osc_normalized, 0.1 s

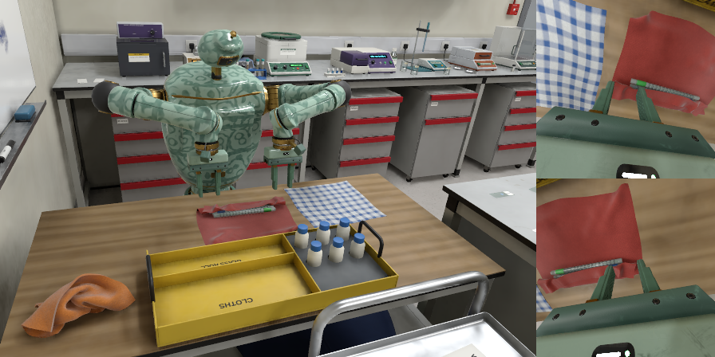R 562 -115 897, 13 0 -99, -1 -100 0, 40. L 567 116 896, 13 -1 -99, 1 -100 1, 40. Base. Camera 1590 -311 1462, -84 31 -44, 32 94 5

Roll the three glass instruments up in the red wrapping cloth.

[-0.002, 0.001, 0.000, 0.000, 0.000, 0.000, 0.27, -0.005, -0.001, -0.001, 0.000, -0.004, 0.000, 0.27, 0.000, 0.000, 0.000]
